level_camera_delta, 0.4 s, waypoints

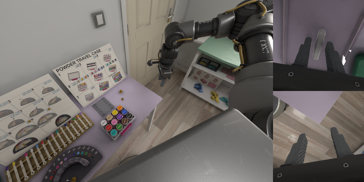R 156 488 463, 0 100 0, -8 0 100, 46. L -854 629 -92, 0 100 0, 84 0 54, 28. Base. Camera 670, 0 78 62, 100 0 0

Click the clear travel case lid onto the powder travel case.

R500500500500500500500 L500502500500500500472 B500500500
